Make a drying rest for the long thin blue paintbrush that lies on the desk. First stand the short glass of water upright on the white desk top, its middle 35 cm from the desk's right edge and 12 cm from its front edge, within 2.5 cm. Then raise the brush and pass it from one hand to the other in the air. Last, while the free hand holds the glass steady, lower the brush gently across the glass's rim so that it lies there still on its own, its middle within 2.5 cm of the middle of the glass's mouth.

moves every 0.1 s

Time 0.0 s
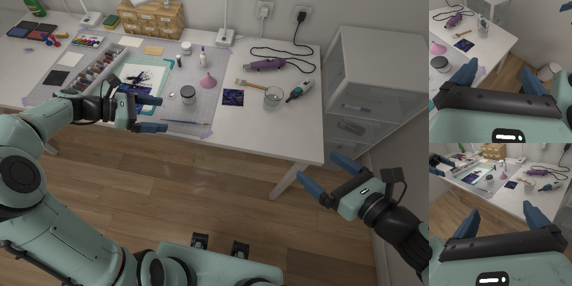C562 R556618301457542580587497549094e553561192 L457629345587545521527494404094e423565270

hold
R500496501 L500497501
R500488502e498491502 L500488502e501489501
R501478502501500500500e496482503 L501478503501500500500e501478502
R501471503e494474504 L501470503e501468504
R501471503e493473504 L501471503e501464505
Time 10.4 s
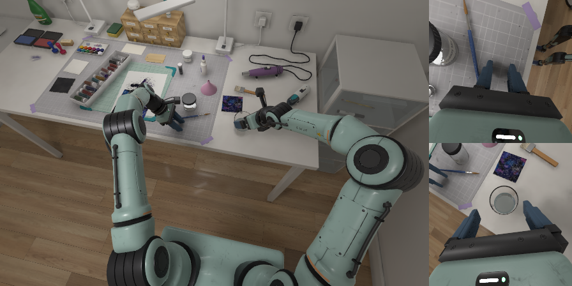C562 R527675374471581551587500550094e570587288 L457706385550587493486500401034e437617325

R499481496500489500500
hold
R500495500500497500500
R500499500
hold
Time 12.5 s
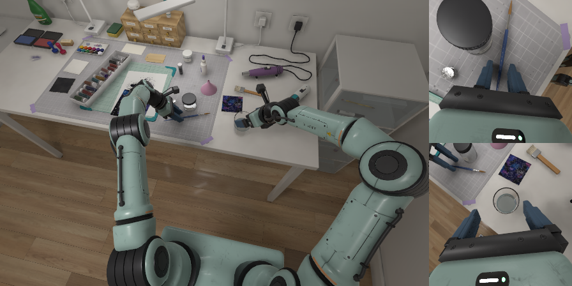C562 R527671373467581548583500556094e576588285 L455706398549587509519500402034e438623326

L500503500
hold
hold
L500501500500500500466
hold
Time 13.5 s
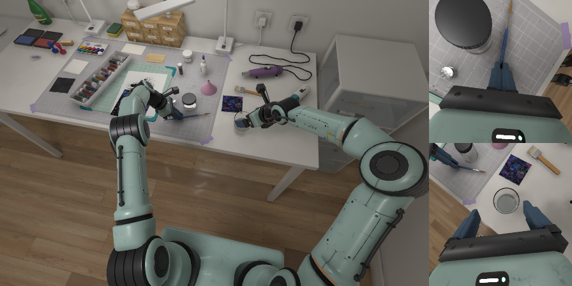C562 R527671373467581548582500558094e576589285 L455706398549587509519500402005e438623326

R498492497500489500460 L503477498500501500500
R498489496499484500460e516513499 L507466495500504501500
R497486495499481500472 L512455491500507500500
R496484495499478500500 L519448486500511500500
R496483494500477500500 L525446481499513500500
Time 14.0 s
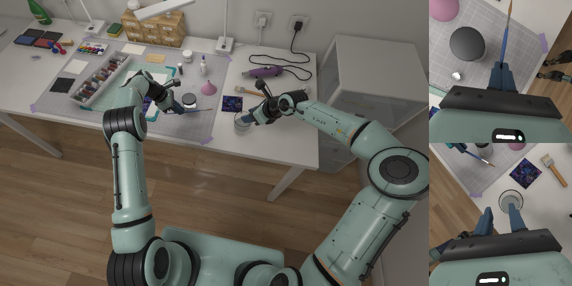C562 R526666371457582538566500575036e582594285 L459691395549587506511500401005e439612324

R496482494500476501500 L533447475499515500500
R497482493500476501500 L539451470499516500500
R497483493500476501500e507523508 L544456466500517500500
R497484494500477500500e504522510 L547460465500517500500
R496488495500479500500 L548465466500515500500
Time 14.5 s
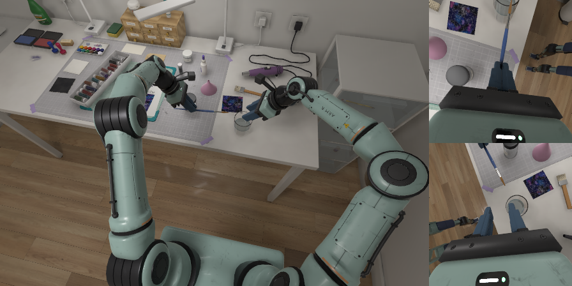C562 R524659369446582521537500593036e586602287 L476672383549587494488500401005e445594317

R493494496500482500500 L548470470499512500500
R489504498500486500500 L544478476499509500500
R485515501499491499500 L539485482
R483521503 L530491489
R483524504 L520495494500501500500
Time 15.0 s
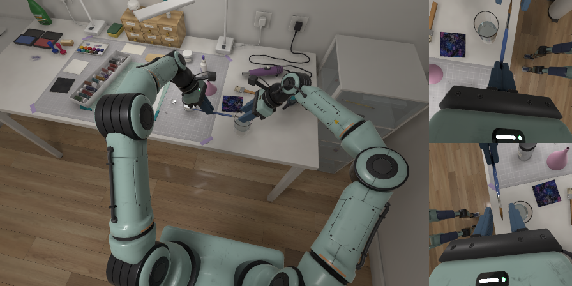C562 R520662369444582512522501598036e583608293 L492664374548587489479500402005e451586313

R485521503500500500500 L512498497
R489517502
R492510501
hold
hold
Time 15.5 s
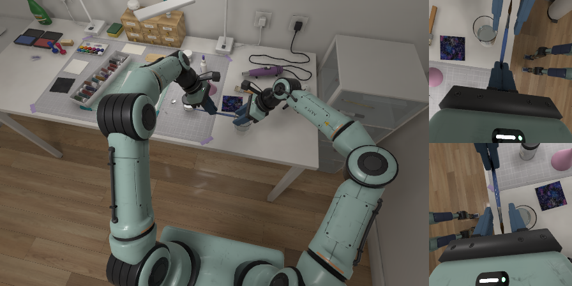C562 R516668369444582512522501598036e581611295 L494664374548587489478500402005e452585312

hold
hold
R500500500500500500464
hold
hold
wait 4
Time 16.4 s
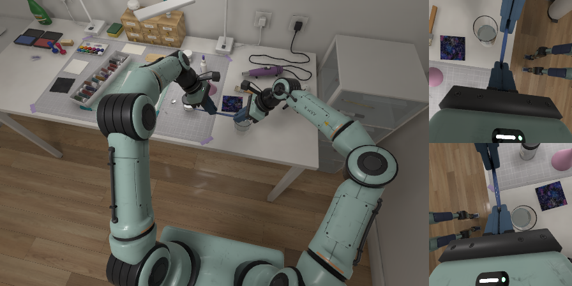C562 R516668369444582512522501598007e581611295 L494664374548587489478500402005e452585312

hold
L500500500500500500527
hold
hold
hold
L498498500
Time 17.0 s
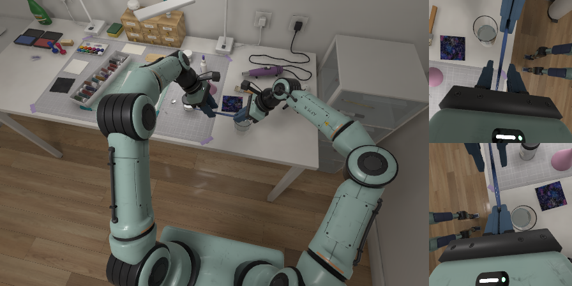C562 R516668369444582512522501598007e581611295 L494664374548587489478500402032e452585312

L496494499
R501501501 L493490496500498498500
R502501501500501500500 L490486491500496497500
R506503501500504500500 L490489485501492494540
R511505501500508500500 L492494479502488491540
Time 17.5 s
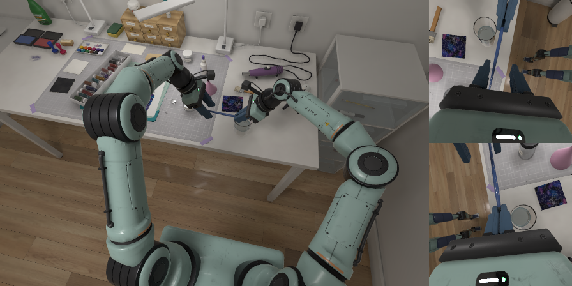C562 R517668369444582513524501597007e582611295 L491660371552585492483501401059e449581309

R519508502501513501500 L498504478502485488540
R525511503501517501500 L505514482502482486522
R530514504501520501500 L513524491502481485500
R532515505501522500500 L519531501502480485500
R532515505500522500500 L523535508502480485500
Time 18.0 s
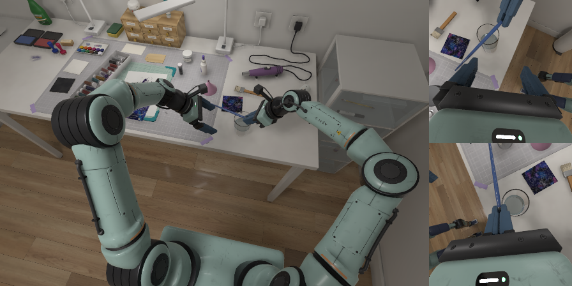C562 R526673371448581526545500589007e588609289 L494666366566574508506505400094e440577303

R531514505500521500500 L525537512502480485500
R527512504500518501500 L525538513502480484500e486531523
R521509503501514501500 L525538513502480484500e482537525
R513506502501509500500 L523536512502481485500e481541525
R508503501500505500500 L521532511502483487500e482542523
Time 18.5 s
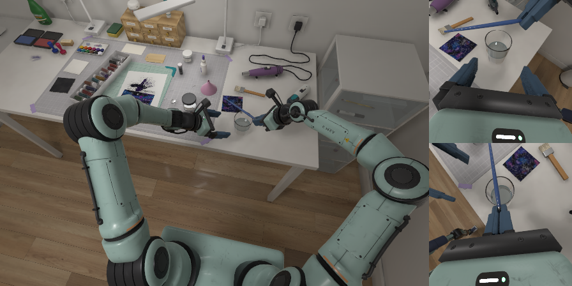C562 R536677372456581539566500576007e591605285 L505682371576557532537502407094e435589312

L516525509502486490500e488535518
R501501500500501500500 L512518507501490493500
L507511504501494496500
hold
L501502502
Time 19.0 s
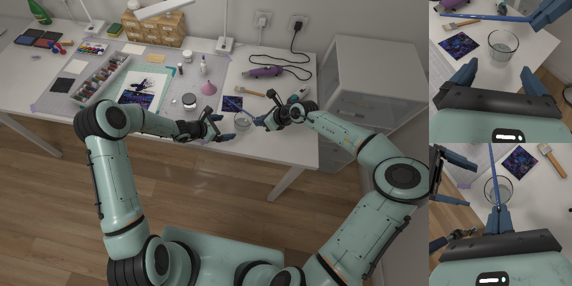C562 R537678372456581539567500575007e591605285 L509688373576550541547500412094e432599318

hold
hold
hold
L503502502
L507504504
L514509507
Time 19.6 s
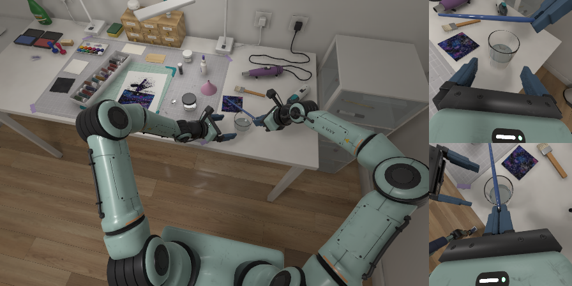C562 R537678372456581539567500575007e591605285 L510689374576550541547500412094e433600318

L520512510
L526516513
L529518515
L529519516
L528518515
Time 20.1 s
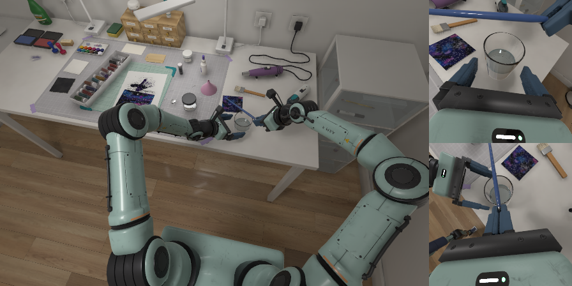C562 R537678372456581539567500575007e591605285 L521696380576550541547500412094e439608323

L525517513
L521514511
L516510509500499499500
L511506506
hold
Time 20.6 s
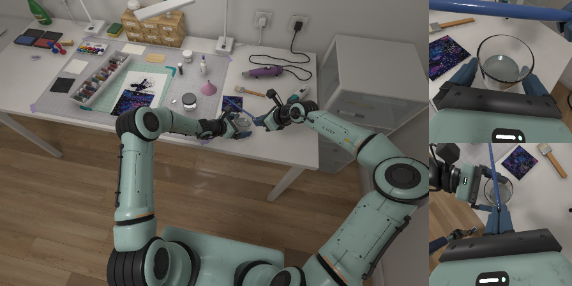C562 R537678372456581539567500575007e591605285 L528701384576549541548500412094e446615326

L502502501
hold
hold
hold
L500500500500500500460
L500500500500500500460
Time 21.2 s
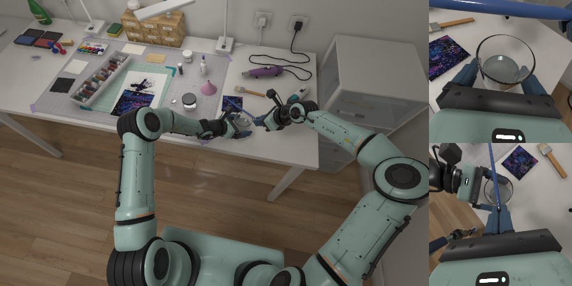C562 R537678372456581539567500575007e591605285 L529701384576549541548500412077e446616327

L500500500500500500460
L500500500500500500490
L500500500499500500490
L500500500499500500490
hold
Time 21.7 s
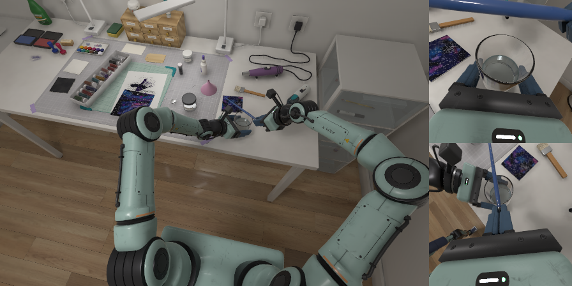C562 R537678372456581539567500575007e591605285 L529701384576549541548500412078e446616326

R500502500
R500505500499500499500
R500511500
R500515500498500499500
R500520500498500499500
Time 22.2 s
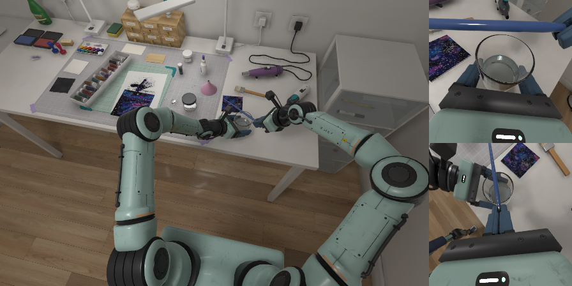C562 R537681372457582538567500575007e590606286 L529701384576550541548500412078e446616327

R500521500498500498500 L500500500
R500519499
R500516500
R500511500
R500508500
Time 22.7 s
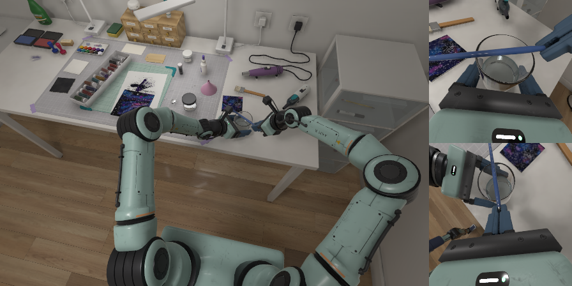C562 R537688372458583537567500575007e590609288 L529701384576550541548499412078e446616326

R501505500
hold
L500500500500500500500
hold
R500503500
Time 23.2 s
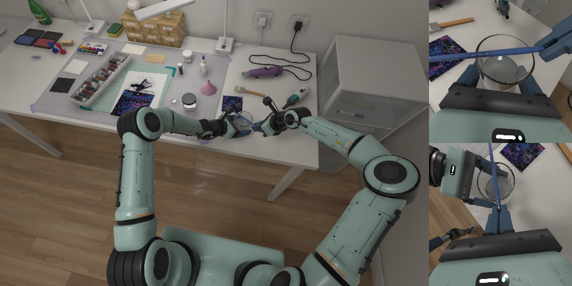C562 R537688372458583537566500575007e590610288 L529701384576550541548500412078e446616327

hold
hold
R501503500499500499522
hold
hold
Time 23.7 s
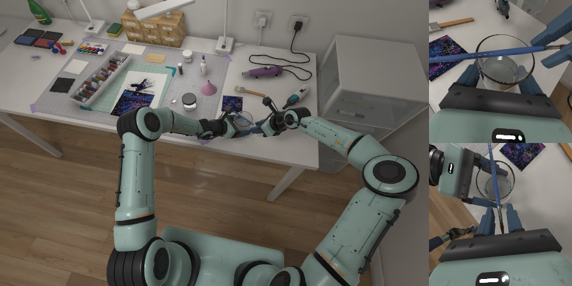C562 R537689372458583537566500575029e590610288 L529701384576550541548500412078e446616326

hold
R500498499
R502496498
R504490496
R508483493
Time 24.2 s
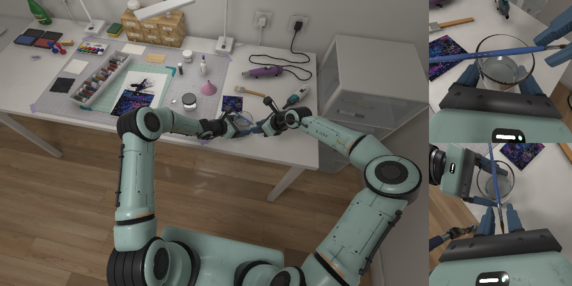C562 R538687371459583537567500575029e590609287 L529701384576550541548500412078e446616326

R511474490500500500540e506481485
R514466487500500500540e507476480
R517458485500500500540 L500500500500500500516
R518454483500500500540
R519453484500500500540
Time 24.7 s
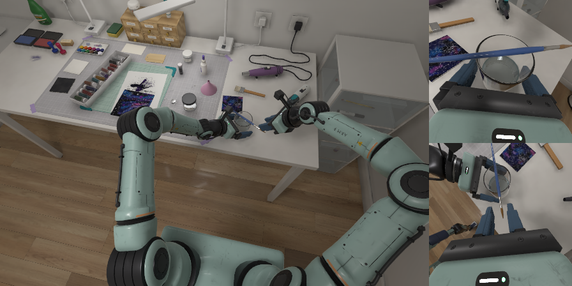C562 R544672366459583537567500575046e593600279 L529701384576550541548500412094e446616326

R517458485500500500540
R513466488499500500533 L497498499
R508477492 L494496497
R505487495 L487492493
L480487489
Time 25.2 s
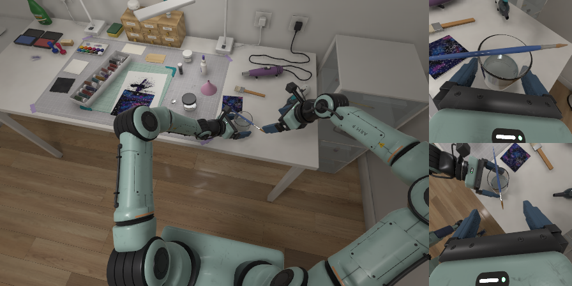C562 R548661362459583537567500574094e595593271 L527700383576550541548500412094e445614326

R501498499 L472482485
L467475482
L464472480
L464471480
L469474482
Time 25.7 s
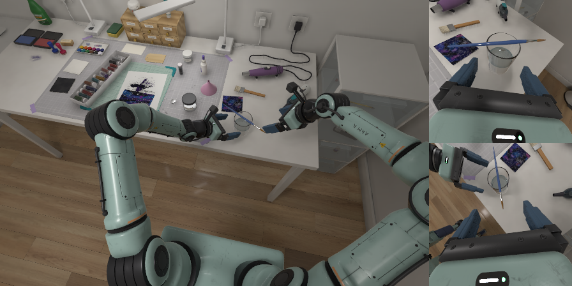C562 R549660362459583537567500574094e595593271 L513689375576550542548500412094e436602320

L477480486
L485487491
hold
hold
hold
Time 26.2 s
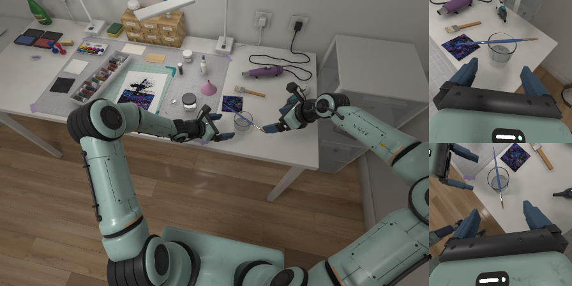C562 R549660362459583537567500574094e595593271 L508685372576550541548500412094e431596316

hold
hold
hold
hold
hold
